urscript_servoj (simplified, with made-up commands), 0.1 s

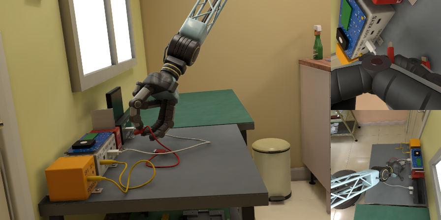R joints 55 77 45 93 -113 2 -136, 859 -199 888, 63 29 -72, -70 -21 -69, 2, tips 0 -4 166, 30 -54 61, 0 21 176, -30 36 179. Torso joints 683. Camera 1006 782 1126, -22 -96 -20, -97 24 -10
servoj([0.9662, 1.3450, 0.7819, 1.6280, -1.9640, 0.0357, -2.3663])
rq_move(251)
set_thumb([0.000, -0.004, 0.166])
set_index([0.030, -0.054, 0.061])
set_middle([0.000, 0.021, 0.176])
set_ring([-0.030, 0.036, 0.179])
set_torso([0.683])

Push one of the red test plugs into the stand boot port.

servoj([1.0213, 1.4396, 0.8190, 1.5775, -2.0167, -0.1211, -2.4722])
rq_move(255)
set_thumb([0.000, 0.002, 0.164])
set_index([0.030, -0.053, 0.060])
set_middle([0.000, 0.006, 0.170])
